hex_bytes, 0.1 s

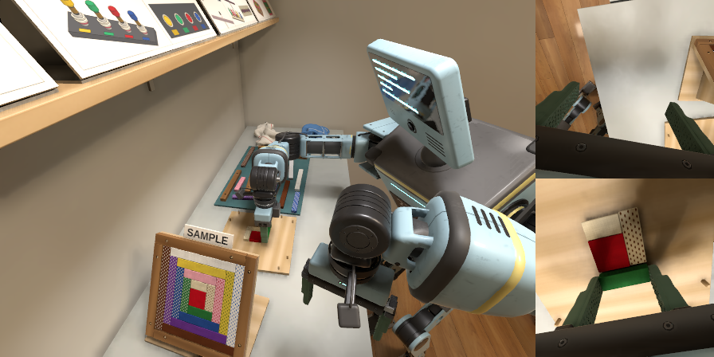R -23 629 644, 0 100 0, 18 0 98, 59. L 110 440 256, 0 100 1, -86 0 51, 110. Base. Camera 666, -2 55 84, 100 3 0

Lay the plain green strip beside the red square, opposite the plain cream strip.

80E7FB80980080080084F800800800800800800000800800800
